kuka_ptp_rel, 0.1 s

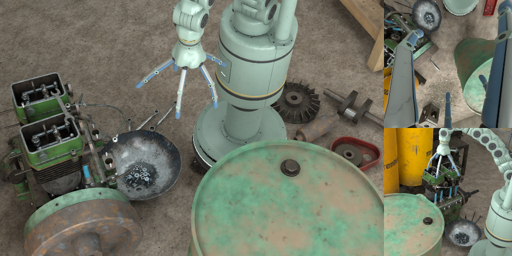R joints -35 13 -3 8 4 36 -49, 425 328 1033, 1 0 -100, 2 100 0, 182, tips 0 -100 191, 138 -45 165, 59 81 192, -59 81 192, -138 -45 165. Torso joints 28. Camera 847 1316 2221, -25 -56 -79, -93 37 3

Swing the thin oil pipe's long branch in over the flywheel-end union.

PTP_REL {A1 0.72, A2 -0.88, A3 0.19, A4 2.07, A5 -0.46, A6 -2.02, A7 -0.65}
